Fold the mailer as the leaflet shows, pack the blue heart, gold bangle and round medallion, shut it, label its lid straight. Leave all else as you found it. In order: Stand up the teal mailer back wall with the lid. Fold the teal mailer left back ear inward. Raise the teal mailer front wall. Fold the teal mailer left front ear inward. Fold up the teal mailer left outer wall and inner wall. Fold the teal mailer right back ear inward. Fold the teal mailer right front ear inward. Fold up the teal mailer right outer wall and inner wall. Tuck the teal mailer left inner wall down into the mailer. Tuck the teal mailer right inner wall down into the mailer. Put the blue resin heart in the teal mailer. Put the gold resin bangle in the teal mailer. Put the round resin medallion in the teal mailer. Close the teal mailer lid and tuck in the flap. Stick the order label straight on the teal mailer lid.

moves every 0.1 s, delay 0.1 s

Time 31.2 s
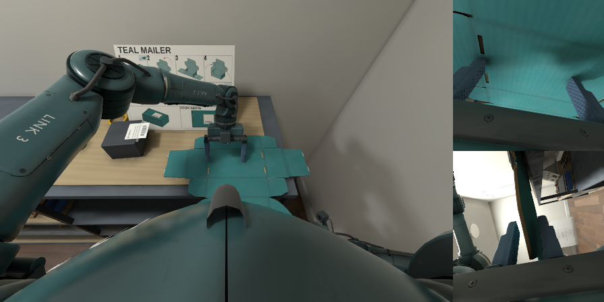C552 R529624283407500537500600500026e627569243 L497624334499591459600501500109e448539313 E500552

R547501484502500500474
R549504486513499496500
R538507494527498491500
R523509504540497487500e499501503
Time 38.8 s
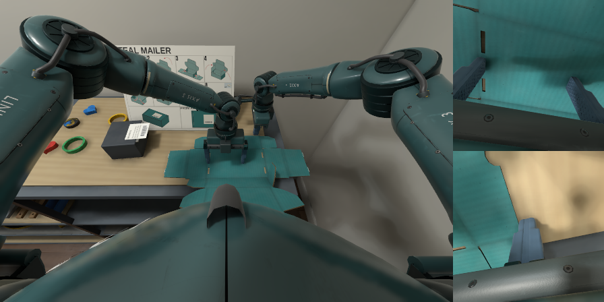C552 R529625370500600503499497600000e567538313 L497625334499599488600501500109e442528313 E500552

hold
hold
R502506498
R504503494
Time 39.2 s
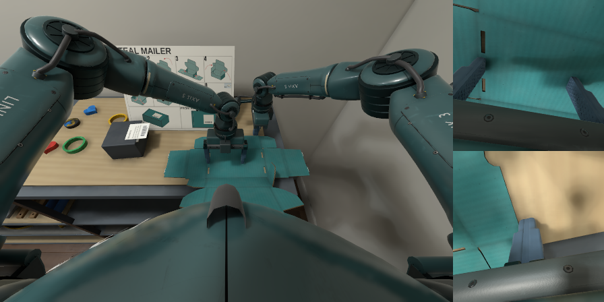C552 R529625370500600503499497600000e567538314 L497625334499599488600501500109e442529313 E500552

R504502493
hold
R503502496
R503501496e505502500
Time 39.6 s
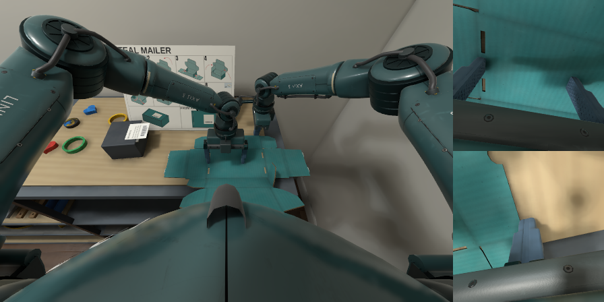C552 R529625369499600505499495600000e569536313 L497625333499599488600501500109e442528313 E500552

R503498496e505502500
R503496496
R502493495
R502490494498500500500
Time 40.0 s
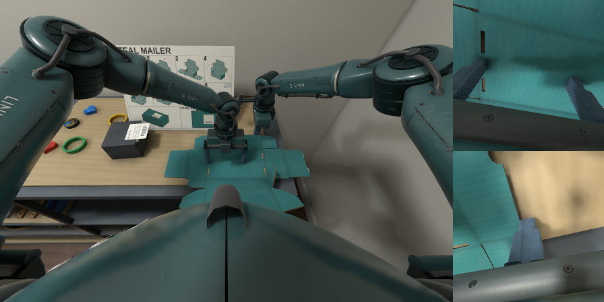C552 R529623369499600505499495600000e571536312 L497625333499599488600501500109e442528313 E500552

R502487492498500506500
R502485489498500513500
R502486484498499518500
R502489479498499521500
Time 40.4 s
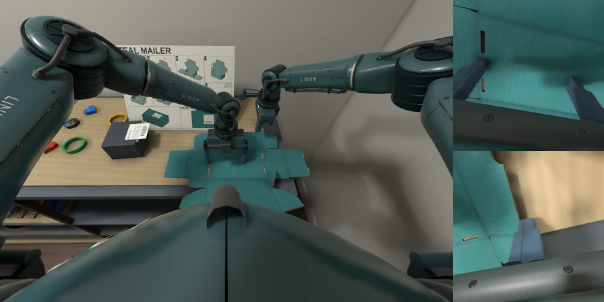C552 R530617367490599505500495600000e578533310 L497625333499599488600501500109e442528313 E500552

R502494474497499521500
R502499470497498519500
R502505467497498516500
R502512465496498514500
